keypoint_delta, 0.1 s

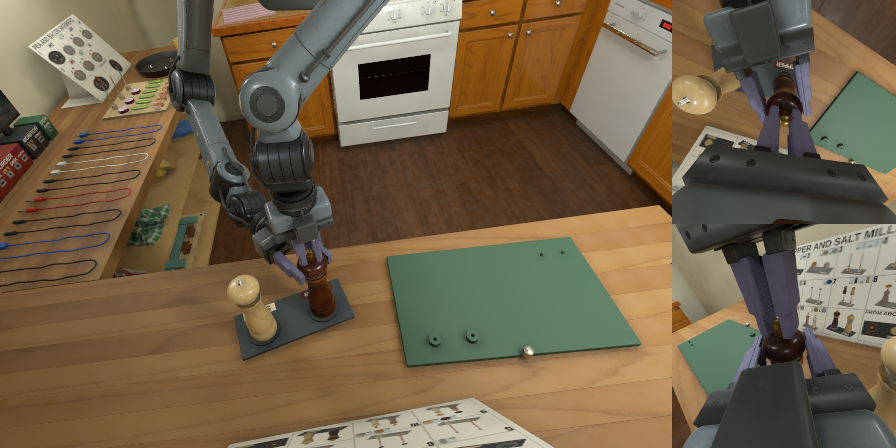R -101 530 413, 69 9 -72, -72 0 -69, 55. L -101 494 414, 0 100 0, 94 0 34, 17. Base. Camera 686, -8 71 70, 99 11 0

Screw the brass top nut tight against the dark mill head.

R500500500493501494508501507 L500500500484500494515500506
